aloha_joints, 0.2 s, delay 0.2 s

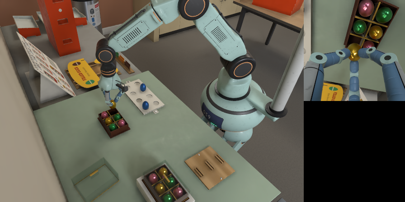R joints 24 28 90 5 53 -14, 476 -216 101, 0 0 -100, 98 -21 0, 17, tips 0 -17 146, 15 8 146, -14 8 146. Torso joints 214. Base. Camera 759 506 800, -42 -61 -68, -84 55 3
[0.417, 0.493, 1.568, 0.089, 0.920, -0.251, 0.12, 0.000, -0.017, 0.146, 0.015, 0.008, 0.146, -0.014, 0.008, 0.146, 0.214, 0.000, 0.000, 0.000]

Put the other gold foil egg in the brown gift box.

[0.418, 0.507, 1.576, 0.095, 0.894, -0.258, 0.01, 0.000, -0.010, 0.143, 0.006, 0.003, 0.141, -0.004, 0.002, 0.141, 0.214, 0.000, 0.000, 0.000]
